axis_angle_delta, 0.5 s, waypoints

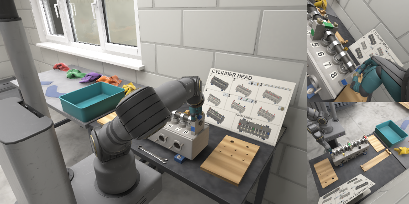R 416 -77 974, 0 0 -100, 98 21 0, 2, tips 15 28 91, 15 49 92, 5 37 55. Base. Camera -247 -466 1433, 66 61 -44, 66 -75 -5

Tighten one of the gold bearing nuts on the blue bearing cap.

position: -0.1 0.0 -0.1; rotation: 0.02 0.01 -1.00 15.8; gripper: 0.0; thumb: 0.4 2.7 -2.2; index: 0.7 -2.7 -2.5; middle: 0.0 0.1 -0.2
base: 0.0 0.0 0.0
